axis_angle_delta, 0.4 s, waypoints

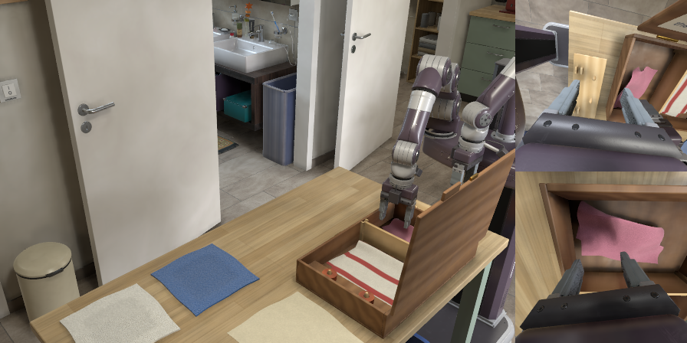R 495 -72 81, 1 -1 -100, -18 98 -1, 68. L 333 42 183, 1 0 -100, 100 -1 1, 75. Base. Camera 1711 579 953, -61 -63 -47, -72 70 0

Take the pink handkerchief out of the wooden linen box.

right position: 1.1 0.3 -0.9; rotation: 0.00 0.00 -1.00 20.6; gripper: 7.1
